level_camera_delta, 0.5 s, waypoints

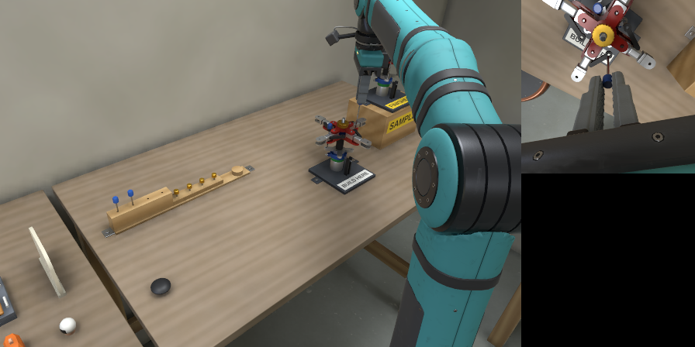R 249 428 910, 0 100 -2, 7 2 100, 11. Camera 1499, 1 59 81, 100 -2 0

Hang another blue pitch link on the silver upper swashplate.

R500521500501500500489
